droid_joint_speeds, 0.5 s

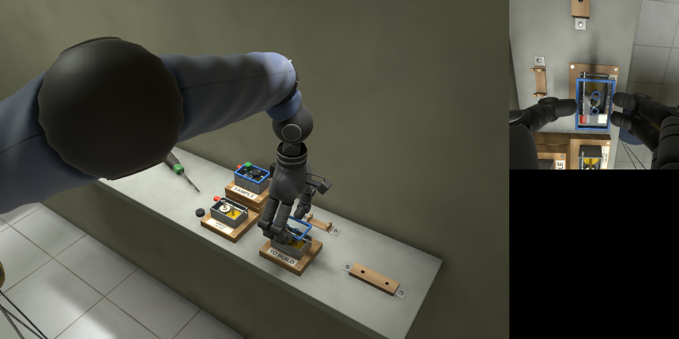R joints -16 121 3 109 -67 23 -61, 585 -659 84, -2 -1 -100, -100 0 2, 48, tips 0 -35 160, 15 35 162, -15 35 162. Torso joints 614. Base. Camera -1 -1021 758, 63 49 -60, 59 -81 -4

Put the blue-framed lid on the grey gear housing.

[-0.02, -0.02, -0.01, 0.00, 0.02, -0.03, 0.00, 0.79, 0.000, 0.000, 0.000, 0.000, 0.000, 0.000, 0.000, 0.000, 0.000, 0.000, 0.000, 0.000, 0.000]
